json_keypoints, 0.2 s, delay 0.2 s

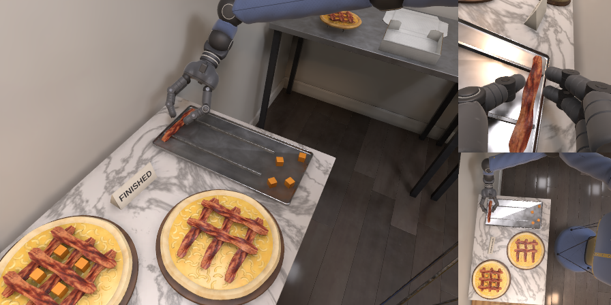R 903 -139 56, -4 81 -59, 92 26 29, 26, tips 0 -25 176, 15 24 178, -15 24 178. Base. Camera 381 441 702, 35 -60 -72, -82 -56 6
{"arm": {"points": [908.7, -235.7, 126.5, 882.2, -144.5, 49.6, 924.5, -132.6, 62.9], "thumb": [0.0, -24.9, 176.5], "index": [15.2, 23.6, 178.0], "middle": [-15.2, 23.7, 177.9]}, "base": [0.0, 0.0, 0.000]}

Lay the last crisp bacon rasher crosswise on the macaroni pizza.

{"arm": {"points": [909.6, -234.4, 100.6, 882.6, -143.4, 23.7, 924.9, -131.1, 37.1], "thumb": [0.0, -24.9, 176.4], "index": [15.2, 23.4, 178.1], "middle": [-15.2, 23.7, 178.6]}}
